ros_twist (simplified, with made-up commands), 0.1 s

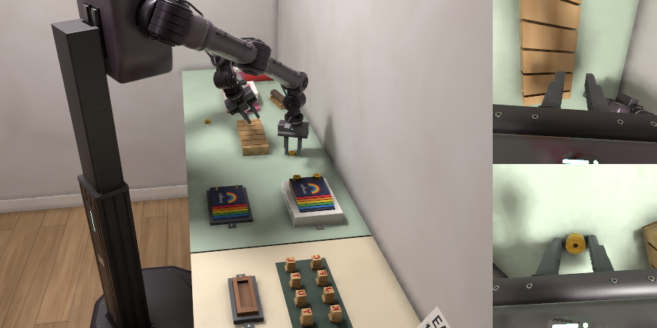R 572 -162 15, 0 0 -100, -64 77 0, 36. L 496 -13 125, 52 -8 -85, 76 -41 50, 28. Base. Camera -513 -1357 913, 51 70 -51, 80 -59 -2

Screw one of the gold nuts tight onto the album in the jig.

right_twist: {linear: {x: 0.003, y: 0.001, z: 0.003}, angular: {x: 0.00, y: 0.00, z: 0.00}}
right_gripper: {position: 0.000}
left_twist: {linear: {x: 0.000, y: 0.000, z: 0.000}, angular: {x: 0.00, y: 0.00, z: 0.00}}
left_gripper: {position: 0.028}
cmd_vel: {linear: {x: 0.000, y: 0.000}, angular: {z: 0.00}}
